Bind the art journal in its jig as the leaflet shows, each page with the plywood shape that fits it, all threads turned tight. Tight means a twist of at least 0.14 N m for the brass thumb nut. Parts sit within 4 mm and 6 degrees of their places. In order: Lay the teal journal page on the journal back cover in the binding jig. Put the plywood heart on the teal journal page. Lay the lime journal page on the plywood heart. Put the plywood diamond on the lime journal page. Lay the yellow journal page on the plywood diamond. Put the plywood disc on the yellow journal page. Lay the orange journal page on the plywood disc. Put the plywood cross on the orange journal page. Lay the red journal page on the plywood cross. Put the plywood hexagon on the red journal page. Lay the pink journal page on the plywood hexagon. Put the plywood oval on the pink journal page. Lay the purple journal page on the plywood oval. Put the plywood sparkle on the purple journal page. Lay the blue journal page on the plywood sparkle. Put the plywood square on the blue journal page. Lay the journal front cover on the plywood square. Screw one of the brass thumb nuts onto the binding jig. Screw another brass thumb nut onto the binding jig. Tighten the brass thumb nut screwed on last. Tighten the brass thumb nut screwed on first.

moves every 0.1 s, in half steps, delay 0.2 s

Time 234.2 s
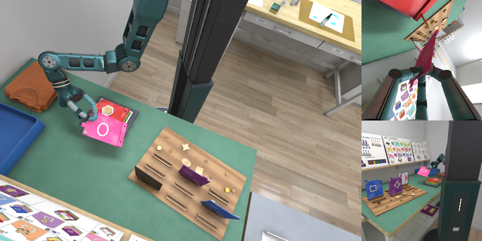C563 R435677337574525438544411516000t500491652i505503651m495503652e464648388

R477530589512516466500
R485540579512520468500
R490546568513520471500
R498544549511516476500
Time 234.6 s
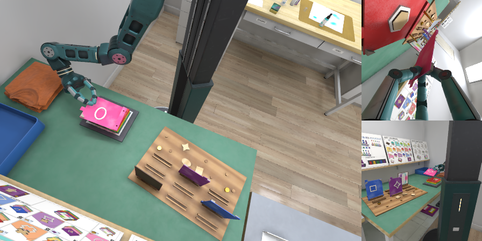C563 R430683356570512430522403505000t500491652i505503651m495503652e458645395

R500534534509512484500
R501522517507508492500
R502512509
R501504502502502499500
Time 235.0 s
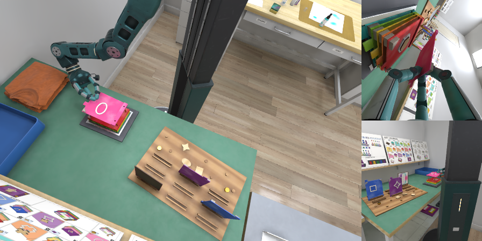C563 R429690364564507424509400498000t500491652i505503651m495503652e454643399

hold
hold
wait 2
R501508498498498499500
R501516496496496499500
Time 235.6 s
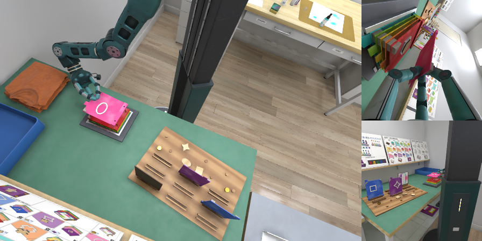C563 R429691364564508423508400496000t500491652i505503651m495503652e455644399

R501516498
R498512499
R500514500501500502500
R502516501
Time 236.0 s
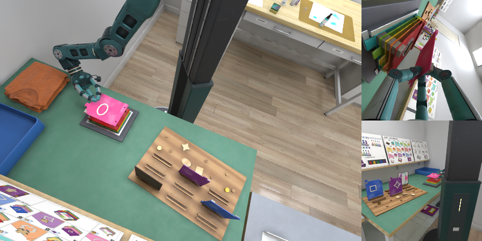C563 R430693364565506424508400498000t500491652i505503651m495503652e451642400

R502510501
R500504500
R500500500502500501500
R500500500
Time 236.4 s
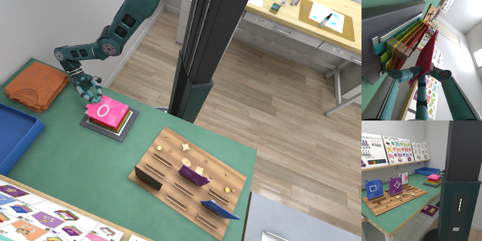C563 R430696364565507424509400498000t500491652i505503651m495503652e451641400

hold
hold
R501496498511500505500t500514492i484491488m517490488
R501492496524500509500t500499500i499500500m501500500
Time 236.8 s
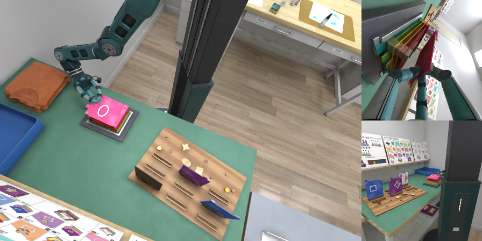C563 R430696364565508424509400497000t500491652i505503651m495503652e451641399

R504494495531502516500i501500500m499500500
R506498493530502519500t500499500i501501500m499501500
R506504493529500523500t500499499i501501499m499501499
R506508493528500525500t500499499i502501499m498501499
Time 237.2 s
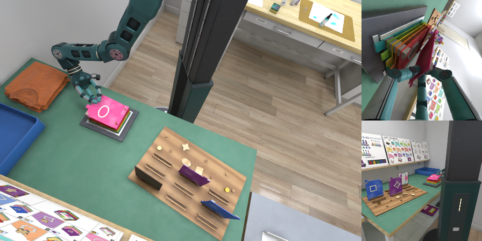C563 R430695363563526427517403480003t500488653i507504652m493504653e462647396

R506510493528500525500t500492499i508505500m490506499
R503508497527500523500t500488500i510506501m489506500
R491504508525500522500t500491500
R479500521521500519500t500497501m496502501
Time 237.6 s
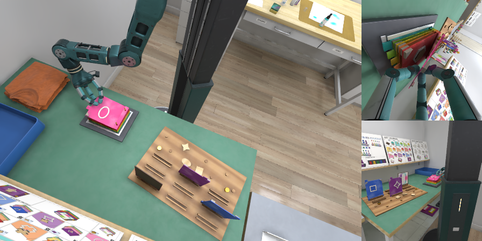C563 R431698362556551435533414461014t500482652i512507651m488507651e471650394

R474498530518500516500
R474496530515500513500
R481498521t500501500
R491500510503500503500t500502500
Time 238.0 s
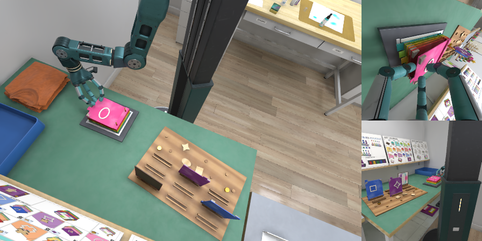C563 R427698367548567444544426449027t500476653i518510652m482511652e472650393

hold
R502500501
hold
hold
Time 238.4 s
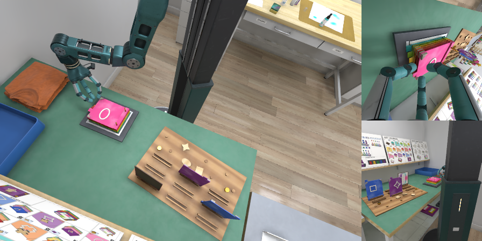C563 R425698369546570445546428447026t500478653i518510652m481511652e472650393

hold
R505482491504492507500t500495500i505503500m495503500
R514464481508484515500t500489500i510506500m490506500
R533456466511476520500t500489500i510506500
R556460452510474522500
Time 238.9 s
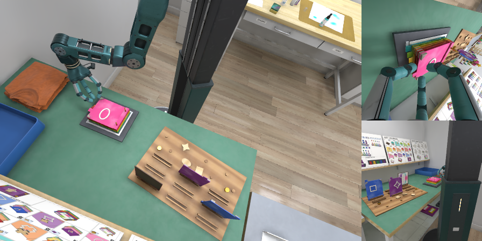C563 R425696368546572448550431448032t500476653i521512652m479512652e474651392

R580472443510472522500
R595484441509474519500
R601494441506476516500
R601498443504476516500
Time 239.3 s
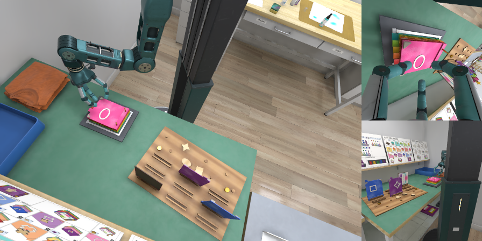C563 R438689358542583463569445454050t500466653i529517652m472516652e487653392

R601502443504476516500
R601504443502476513500
R601508441502476513500
R601510441502476513500
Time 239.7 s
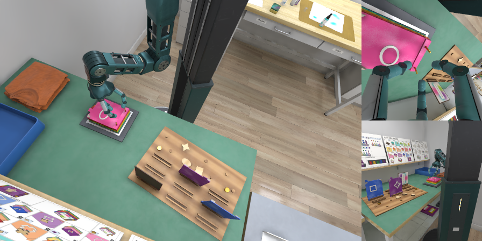C563 R459689347536589474582456465050t500466653i529517652m471516652e498653399

R603514443502476515500
R604518446500476515500
R606520446500474515500
R604520448500474513500
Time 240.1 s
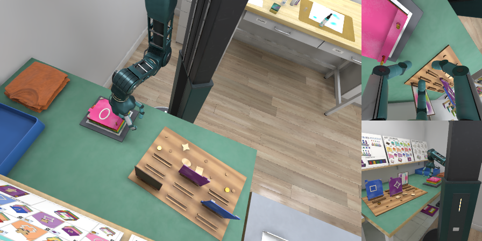C563 R480691335530594482592467479050t500466653i529517652m471516652e496653402

R604520448500476513500
R604522446500476515500
R605520444502476515500
R604518446502476515500
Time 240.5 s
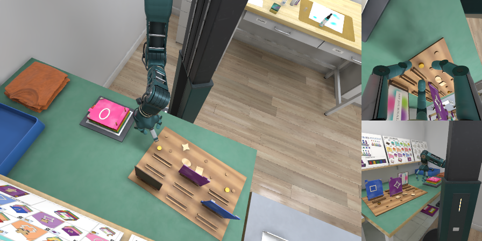C563 R501695325522597487597477496050t500466653i529517652m471516652e494653393

R606516446502476515500
R605518448504474516500
R600524445506474516500
R590528446507474517500
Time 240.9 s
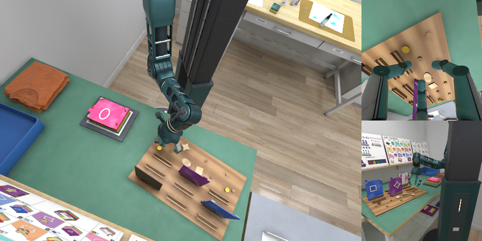C563 R522699314512599491599489513050t500466653i529517652m471516652e504651376

R563526452509478513500
R536522463508484509500
R515516479505492506500
R507508492501496502500
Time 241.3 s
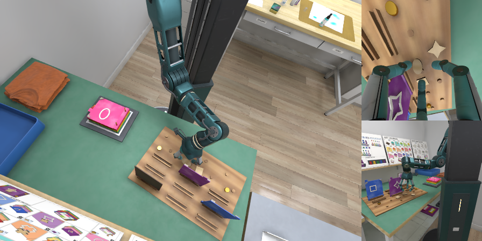C563 R538705303501600499596499529050t500466653i529517652m471516652e517644362

R501502498500498500500
R501500498
hold
hold
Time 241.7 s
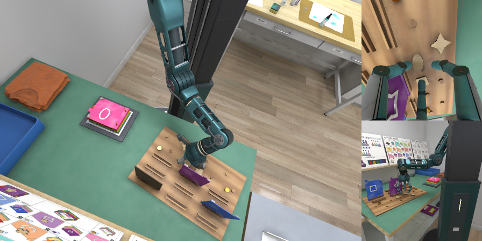C563 R539706301500600500595500532050t500466653i529517652m471516652e518642360

hold
hold
R497520497
R493538494
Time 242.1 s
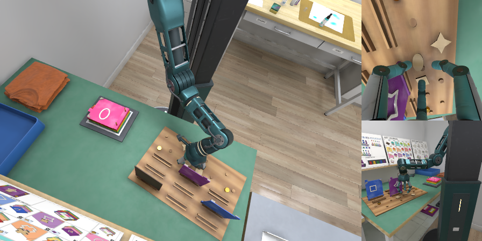C563 R540707301500600500595500532050t500466653i529517652m471516652e518642360

R493540494
R497528497
R500514500
hold
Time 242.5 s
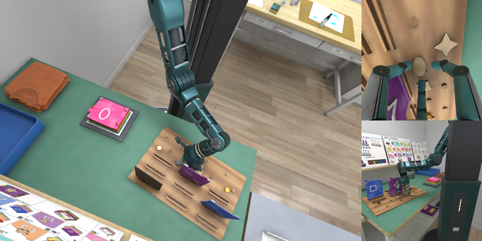C563 R538713300500600500595500532050t500466653i529517652m471516652e519641359

hold
Rt500503500i498499500m502499500
R500502500t500506500i496498500m504498500
hold
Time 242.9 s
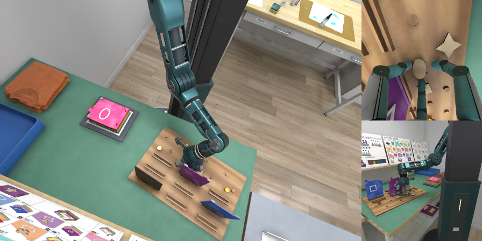C563 R539714300500600500595500532050t500466653i529517652m472516652e519641359

Rt500504500i496498500m504498500
Rt500506498i494496498m506496498
Rt500516494i482490492m518490492
Rt500521491i476486487m525486487
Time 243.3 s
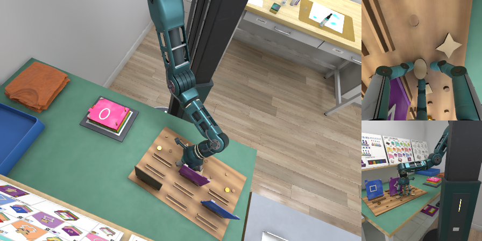C563 R538714300500600500595500532040t500472653i525514652m476514652e519641359

Rt500510496i487492494m515491493
Rt500498501i502501502m503498499
Rt500489505i514508507m488507505
R498498501t500495504i510506507m493504505
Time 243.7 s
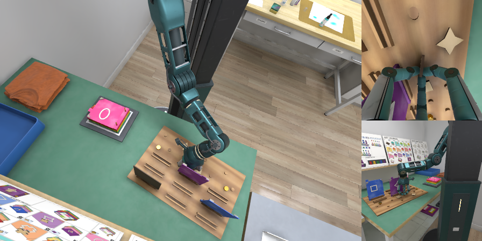C563 R539714300500600500595500532006t500487647i508504644m490506646e519641359

R493502496t500492503i514508507m491505504
R486504490i514508506m494503502
R479506494t500495501i515509506
R474508503t500498500i514508506
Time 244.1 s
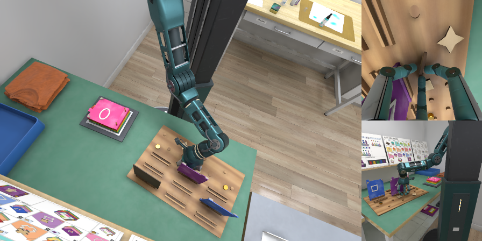C563 R538713299500600500595500532026t500476652i515509649m480512652e518641358

R475510513i513508506
R483502514i502501501
R485504521
R489504522t500497500i502501500m498501500
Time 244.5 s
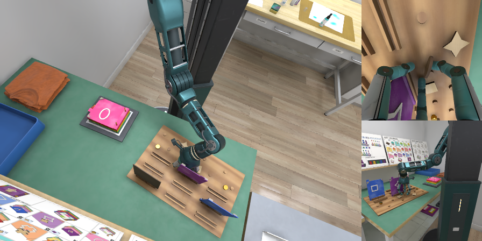C563 R534714300500600500595500532040t500473652i526515653m477513652e516643360

R493502515
Rt500498500
R499502502
R500500500t500497500i505503500m497502500
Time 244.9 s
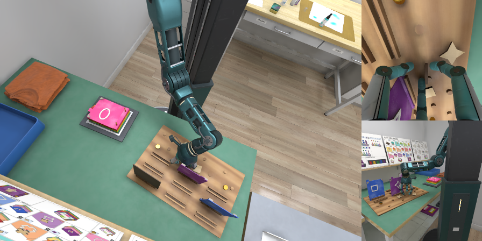C563 R532714303500600500595500532042t500471652i526515653m475514652e514645363

R500488500t500496500i507504500m496502500
R500472500
R502466501i501500500
R502470501i498499500
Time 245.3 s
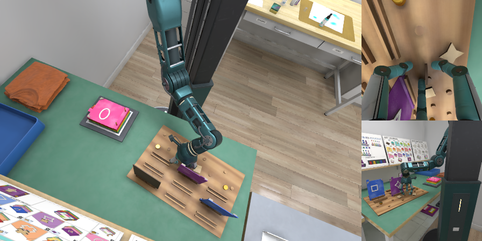C563 R532712303500600500595500532050t500467652i531518653m472516652e514645364

R500480500i497498500
R500488500
hold
hold
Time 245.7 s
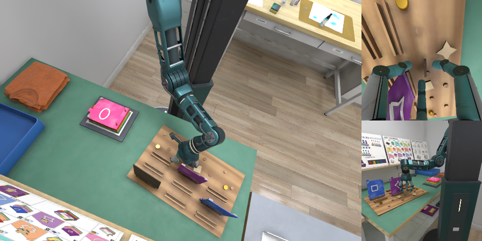C563 R532707303500600500595500532051t500467652i530517653m471517653e513645364

hold
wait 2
R500482500
R500464500
R500450500
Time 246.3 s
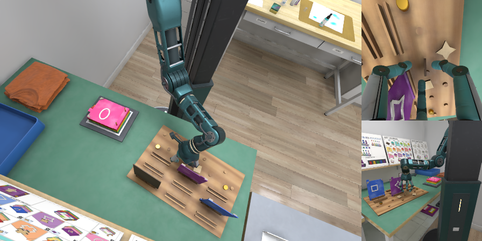C563 R532707303500600500595500532050t500467652i529517653m471517653e513645364

R500446500
R500450500
R500462500
R500476500
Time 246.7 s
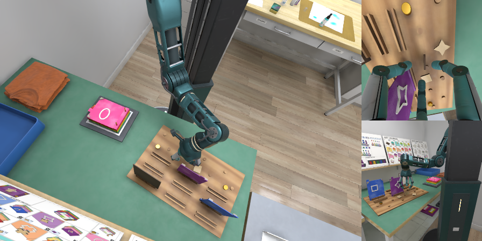C563 R532696303500600500595500532050t500467652i529517653m471517653e513645364

R498488499
R498496499
hold
hold
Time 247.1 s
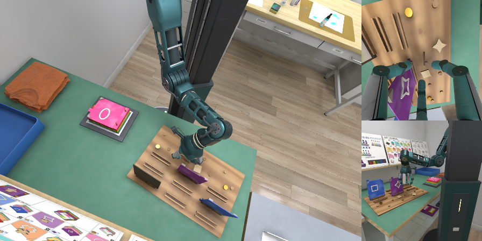C563 R532692303500600500595500532050t500467652i529517653m471517653e514645363

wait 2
R509510505500496500500
R516524511501490498500
R523540515501482498500
R528546512500480500500
R525540506499482502500
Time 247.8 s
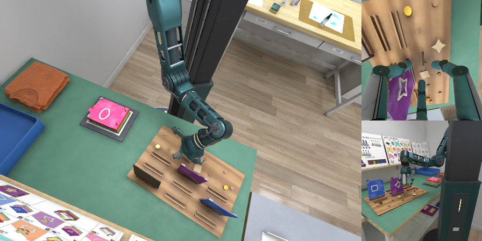C563 R534695304500600500593500536050t500467652i529517653m471517653e514646365

R518528495500488500500
R509516492500492500500
R502508494
R501502498
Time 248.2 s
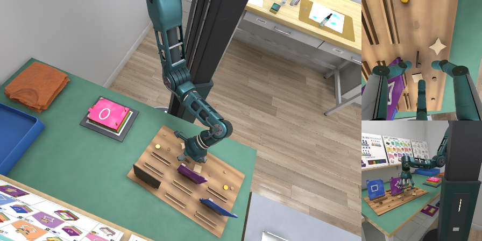C563 R539702305500600501588500547050t500467652i529517653m471517653e515645366

hold
hold
hold
hold
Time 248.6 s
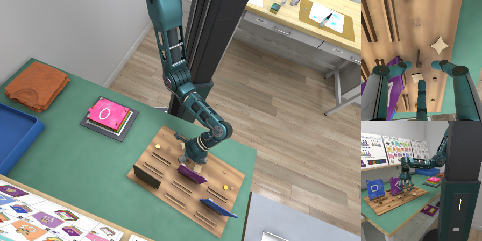C563 R539703304500600501588500548050t500467652i529517653m471517653e515645365

R500508500
R500518500
R500524500
R500526500
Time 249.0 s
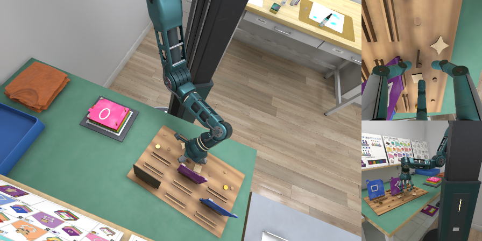C563 R539705304500600501588500548050t500467652i529517653m471517653e515645365

R500524500
R499522502
R501512502
R504506507
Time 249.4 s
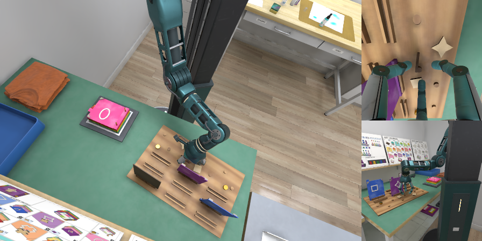C563 R539710304499600501588500548050t500467652i529517653m471517653e516645365

R508500509
R507500511
R508498509
R506500508
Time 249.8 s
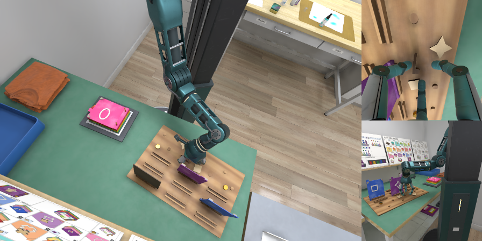C563 R540710306499600500588500548050t500467652i529517653m471517653e516645366

R506498508
R504496507
R503488505
R501482502
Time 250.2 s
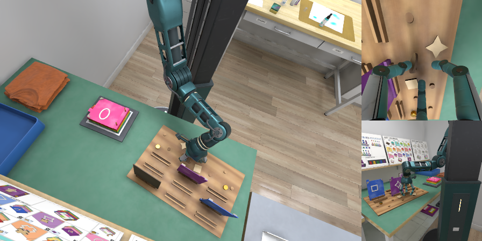C563 R542710308500600500588500548050t500467652i529517653m471517653e516646367

R500484500
R500490500
hold
hold
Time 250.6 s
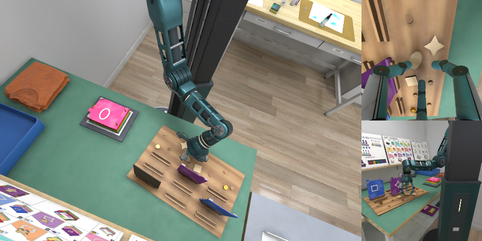C563 R542707308500600500588500548050t500467652i529517653m471517653e516646367

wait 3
R501498498498512493500t500502499i497498499m502499499
R502494499496524486500t500507498i490494497m509495497
R504492499495530482500t500501500i497498500m502499500
R504492499495532482500t500507498i491495497m509495497
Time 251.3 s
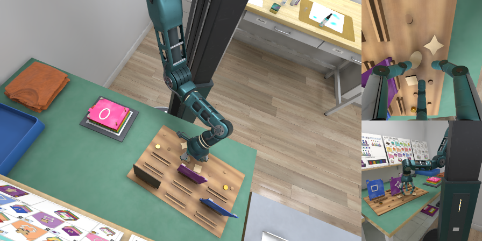C563 R542707307503600499590498543047t500468652i527516652m472516652e515646367

R505492497495534482500t500498501i504502501m497502501
R505492497497534482500
R504492499497534482500m495503502
R504492499495534482500
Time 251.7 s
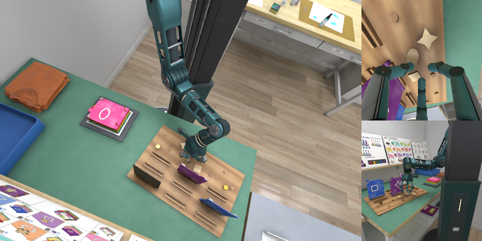C563 R543705307515599493597487521038t500471651i523513651m477513651e513647368

R504492499496534480500
R505492497496534480500
R505494497497534482500
R504494499497534482500
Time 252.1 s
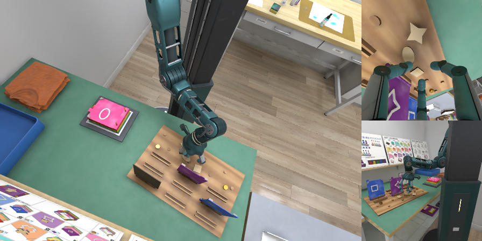C563 R545703306526596485596474498045t500469652i526515652m473515652e510648370

R505494497497534482500
R505494497497534482500
R505494497497534482500
R503496497499534483500
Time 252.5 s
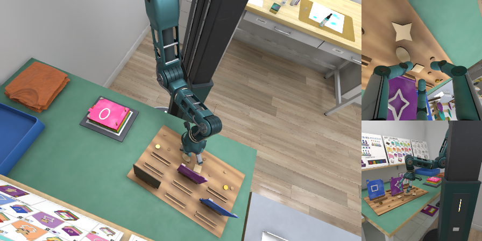C563 R546702306532591476589462475045t500469652i526515652m473515652e508649371

R504496495499534483500
R504496495501536484500
R503496497503536484500
R503496497503536484500
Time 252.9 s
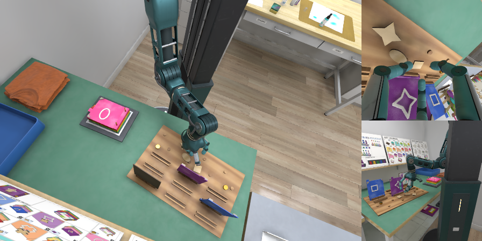C563 R547701304536587466575451455045t500469652i526515652m473515652e506650373

R501498496504536487500
R501498496504536487500
R501498498506536487500
R501498498508536488500
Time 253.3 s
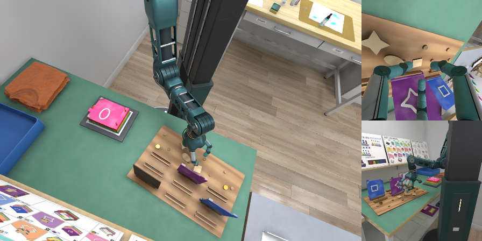C563 R547700304535584458555446437045t500469652i526515652m473515652e505650374

R499500498510534488500
R496500499510534488500
R494500498511536491500
R494502500511536491500
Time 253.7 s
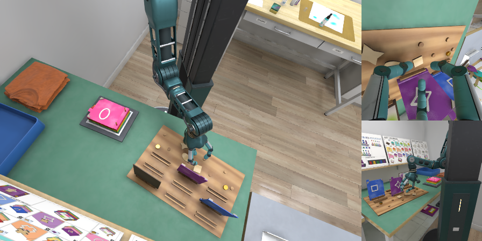C563 R547700303531584455532446422045t500469652i526515652m473515652e505650374

R494502500513536491500
R491504502513534491500
R490502499515534492500
R489504501517534493500
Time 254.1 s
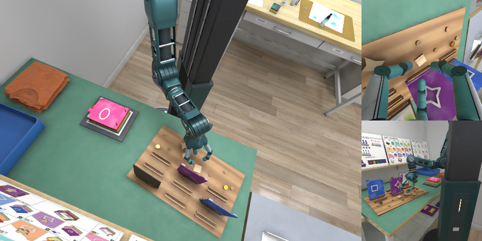C563 R546700303524586455507452413045t500469652i526515652m473515652e504650373

R489502501517534493500
R487504502517534493500
R487504502517534493500
R487506502519534493500
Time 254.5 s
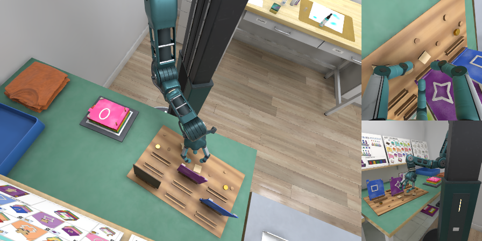C563 R543701303518590459483462409045t500469652i526515652m473515652e504649371

R486506504519534493500
R486506504518532495500
R487506502518532495500
R489506503519534493500
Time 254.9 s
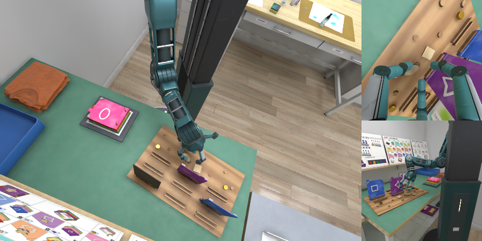C563 R540702304514594468459476412045t500469652i526515652m473515652e503649369

R487506502519534493500
R487506502519532493500
R489506503519532493500
R491506502518532495500
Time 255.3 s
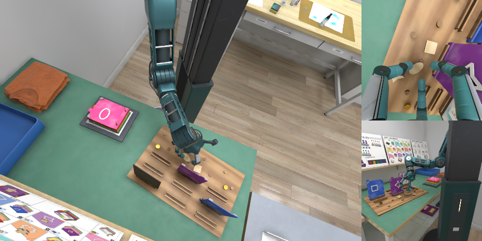C563 R538704305511597478438489422045t500469652i526515652m473515652e501648367

R491506502518530495500
R494504500514524496500
R496502501509516497500
R498500501504508499500
